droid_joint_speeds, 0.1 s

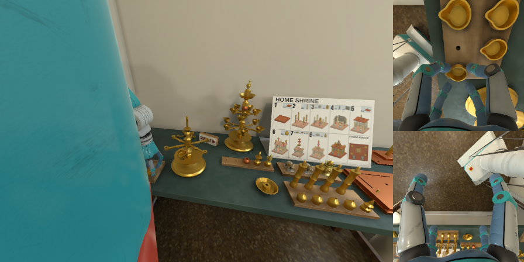R joints 64 47 -70 137 75 -94 6, 276 -151 251, 0 0 -100, -8 100 0, 126, tips 0 -73 123, 72 0 123, 0 72 123, -72 0 123. L joints -7 92 -54 118 52 -37 -42, 154 501 49, 0 0 -100, -8 100 0, 41, tips 0 27 123, 27 0 123, 0 -27 123, -27 0 123. Torso joints 559. Base. Head 60 28. Camera 121 79 421, 44 76 -47, 87 -50 0

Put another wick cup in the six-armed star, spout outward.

[0.00, 0.00, 0.00, 0.00, 0.00, 0.00, 0.00, 0.00, 0.000, 0.000, 0.000, 0.000, 0.000, 0.000, 0.000, 0.000, 0.000, 0.000, 0.000, 0.000, 0.02, -0.11, -0.02, -0.11, -0.03, 0.00, -0.04, 0.68, 0.000, 0.000, 0.000, 0.000, 0.000, 0.000, 0.000, 0.000, 0.000, 0.000, 0.000, 0.000, 0.000, 0.000, 0.000, 0.00, 0.00, 0.00]
